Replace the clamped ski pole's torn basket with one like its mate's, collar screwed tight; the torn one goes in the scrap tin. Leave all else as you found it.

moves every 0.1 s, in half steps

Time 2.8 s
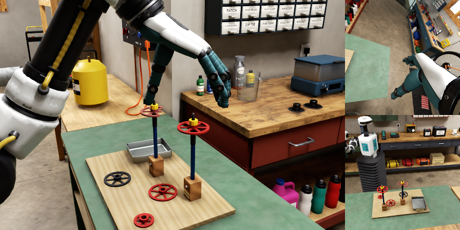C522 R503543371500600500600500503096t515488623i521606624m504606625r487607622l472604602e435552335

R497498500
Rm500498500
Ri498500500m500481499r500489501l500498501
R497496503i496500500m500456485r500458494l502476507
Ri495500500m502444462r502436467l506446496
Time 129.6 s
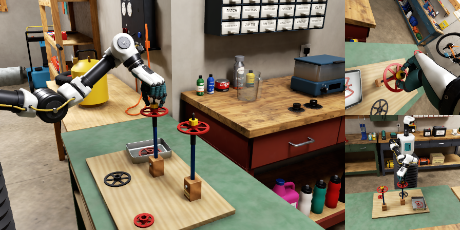C522 R482591508499600499596501474019t514523624i515571626m506543568r490540560l478540554e398583484

R496496499501398499500m500500506
R497496500501398499500m500501505r500500502l501500502
R497496500500398500500r500500502
R497496500500400500500r500500502
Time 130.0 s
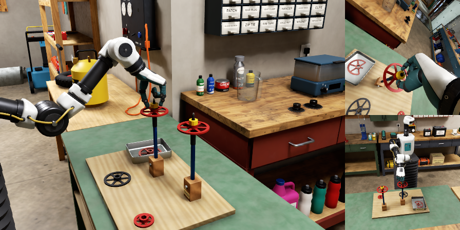C522 R482591508500600499593500536019t514523624i515572626m506544573r490540562l479540556e401590475

R497496500501398501500r500500502l500500502
R497496500501398501500r500500502
R497496500501398501500r500500502l500500502
R497496500500400503500r500500502
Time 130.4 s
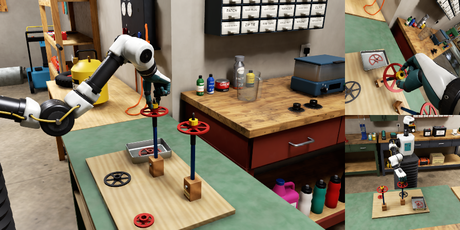C522 R482591508500600499536500593020t514523624i515572626m506544574r490540565l478539559e410586464

R497494500501408501500
R496494499501430501500
R496496499500446500500
R496496499500452500500
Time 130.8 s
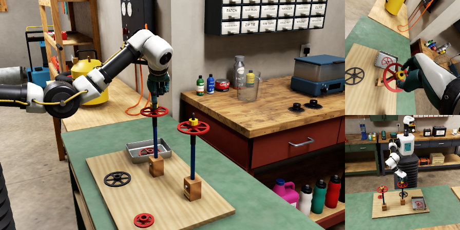C522 R482591508500600499488501599020t514523624i515572626m506544574r490540566l478539559e417571463

R497496500500458500500
R496496499500474500500
hold
R494496500
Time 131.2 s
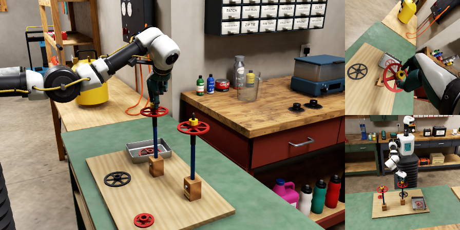C522 R482591508499600500472500596020t514523624i515572626m506544574r490540566l478539559e418560464

hold
Rt501504501i500493500
hold
Ri500493499
Rt500505500i500497500
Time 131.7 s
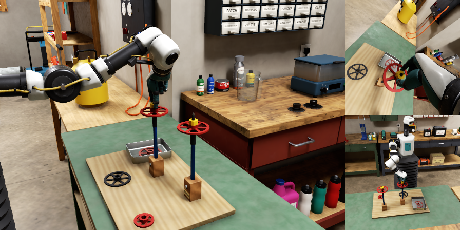C522 R482591508499600499472500596014t515526625i515566626m506544574r490540566l478539559e418560465

R496496499500502500500t501505499i501493499
Rt501512497i502487497m500500498r500500498l501500499
R496498499500506500500t502518494i503480493m500500497r500500497l501500497
R496498499500522500500t502519494i503479493
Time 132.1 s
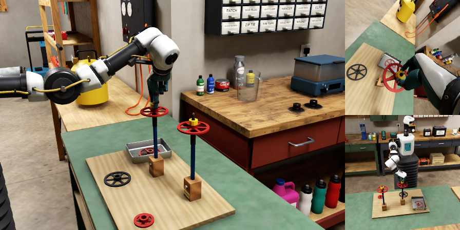C522 R482591508499600500474500597012t515528625i515565626m507544572r490540565l479539558e418561464

R496496499500538500500t502520494i503479493m500500497r500500497
R496496499501546499500m500500497r500500497l500500498
R496496499499552499500m500500497l500500498
R494496500499568499500m500500497r500500497l500501498
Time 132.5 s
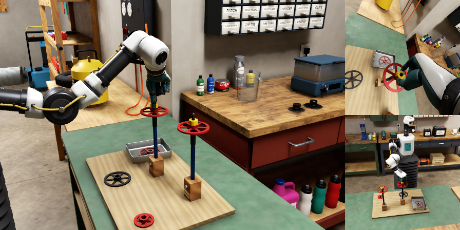C522 R482591508500600499511501599011t514528624i515565626m507544569r490540561l479540555e415576462

R494498500500588500500
R494496500500598500500m500500497r500501497l500501498
R496496502500602500500
R496498502497602500500t503519494m500500497r500501498l500501498
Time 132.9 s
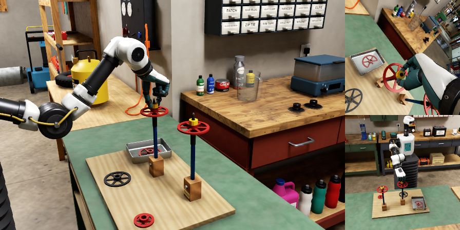C522 R482591508500600501573500569011t514528624i515565626m507544565r490541558l478541553e407589467

R496496502497602500500
R496498502497600500500m500501498r500501498l500501498
R496498502497600500500
R496496502497600500500
